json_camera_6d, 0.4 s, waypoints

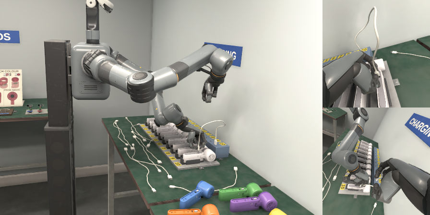R 199 -23 1316, -14 96 22, 4 -22 97, 6, tips 17 31 107, 25 62 109, 6 44 75, -13 40 66. L 178 202 1436, 14 99 -4, -84 10 -53, 0, tips 17 -37 107, 25 -54 109, 6 -45 64, -13 -42 57. Base. Camera 627, 5 -97 -25
{"right": {"position": [0.199, -0.023, 1.316], "rotation": [-0.989, -0.147, 0.009, 0.042, -0.221, 0.974], "gripper": 0.006, "thumb": [0.017, 0.031, 0.107], "index": [0.025, 0.062, 0.109], "middle": [0.006, 0.044, 0.075], "ring": [-0.013, 0.040, 0.066]}, "left": {"position": [0.178, 0.202, 1.436], "rotation": [0.518, -0.106, -0.849, -0.844, 0.099, -0.527], "gripper": 0.000, "thumb": [0.017, -0.037, 0.107], "index": [0.025, -0.054, 0.109], "middle": [0.006, -0.045, 0.064], "ring": [-0.013, -0.042, 0.057]}, "base": [0.000, 0.000, 0.000]}

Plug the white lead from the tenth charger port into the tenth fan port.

{"right": {"position": [0.199, -0.022, 1.316], "rotation": [-0.989, -0.150, 0.007, 0.040, -0.219, 0.975], "gripper": 0.006, "thumb": [0.017, 0.031, 0.108], "index": [0.025, 0.062, 0.109], "middle": [0.006, 0.044, 0.074], "ring": [-0.013, 0.040, 0.066]}, "left": {"position": [0.178, 0.208, 1.438], "rotation": [0.527, -0.123, -0.841, -0.836, 0.101, -0.539], "gripper": 0.001, "thumb": [0.020, -0.049, 0.101], "index": [0.024, -0.043, 0.101], "middle": [0.006, -0.045, 0.064], "ring": [-0.013, -0.041, 0.058]}, "base": [0.000, 0.000, 0.000]}
